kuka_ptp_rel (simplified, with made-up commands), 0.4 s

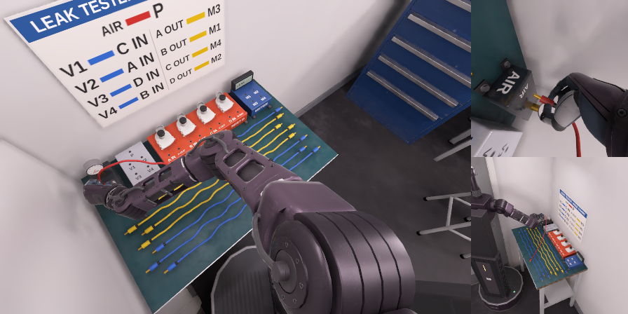R joints 17 50 -43 81 -22 -45 27, 520 -433 889, 26 -80 -55, 95 31 0, 1, tips 15 29 89, 16 48 91, 5 38 53, -8 34 48, -16 31 47. Torso joints 797. Base. Camera 168 -174 1525, -8 -44 -89, -99 10 4

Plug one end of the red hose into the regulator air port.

PTP_REL {A1 0.00, A2 -1.17, A3 0.00, A4 -2.15, A5 -3.63, A6 0.33, A7 0.84}
GRIP(0.0)
